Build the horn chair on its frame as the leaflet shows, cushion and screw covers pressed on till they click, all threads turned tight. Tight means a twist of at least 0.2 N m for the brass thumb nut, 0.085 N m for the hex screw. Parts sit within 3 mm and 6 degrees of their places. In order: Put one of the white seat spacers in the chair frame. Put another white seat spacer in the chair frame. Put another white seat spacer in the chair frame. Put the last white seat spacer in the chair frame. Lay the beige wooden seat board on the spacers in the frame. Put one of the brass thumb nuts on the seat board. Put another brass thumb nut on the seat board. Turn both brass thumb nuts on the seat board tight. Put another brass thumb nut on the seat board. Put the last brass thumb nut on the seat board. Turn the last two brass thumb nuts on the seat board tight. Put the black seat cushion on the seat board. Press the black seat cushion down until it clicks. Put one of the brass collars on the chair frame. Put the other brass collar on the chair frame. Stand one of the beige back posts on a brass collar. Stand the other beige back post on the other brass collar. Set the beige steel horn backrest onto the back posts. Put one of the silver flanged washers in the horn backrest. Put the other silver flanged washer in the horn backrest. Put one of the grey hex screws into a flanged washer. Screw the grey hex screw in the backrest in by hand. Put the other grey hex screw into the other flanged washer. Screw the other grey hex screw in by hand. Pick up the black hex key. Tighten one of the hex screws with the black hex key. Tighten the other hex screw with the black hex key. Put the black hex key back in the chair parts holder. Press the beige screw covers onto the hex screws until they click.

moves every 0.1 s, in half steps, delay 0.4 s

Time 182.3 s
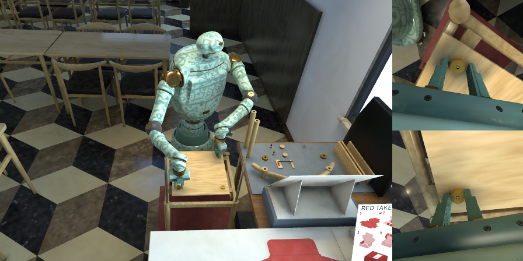C541 R494812492500600500600500495025e454757553 L552813558500600500555500416034e598734609

R500500502500606498500 L500498502500392500500
R500500502500594500500 L500498502500392500500
R500500502500518500500 L500498500500392502500
R500500502500436500510 L500498500498392502500e495480491
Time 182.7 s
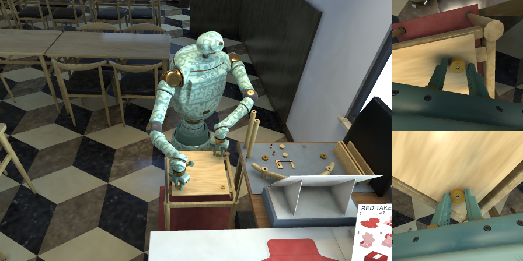C541 R494812492500600500566500425025e455758553 L552813558500600500599500483034e598730608

R500500502500400500500 L500500502500392500500
R500500502500392500500 L500498502500392500500
R500496500500392500500 L500498500500392500500
R500496500500392500500 L500498500498406502500
